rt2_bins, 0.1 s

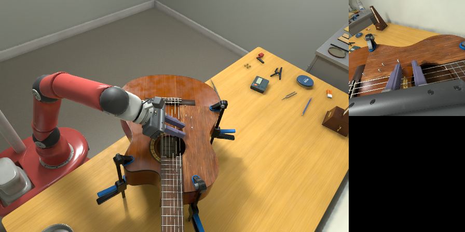R 328 -571 262, 61 -62 -50, -71 -70 0, 25. Camera -42 -838 853, 51 41 -76, 70 -71 9

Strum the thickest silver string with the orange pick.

0 128 129 129 128 128 128 199
